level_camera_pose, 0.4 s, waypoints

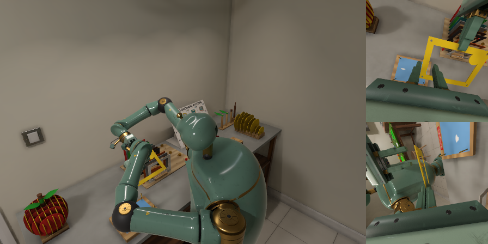R -250 678 981, 60 53 -60, -33 84 42, 0. L -256 681 868, -33 84 42, 73 -6 68, 28. Base. Camera 952, -1 44 90, 100 2 0
R438670495560553440467584542000 L436670467467584542573494568028 B500500500

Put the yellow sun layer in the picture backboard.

L433678470468584543573494568028
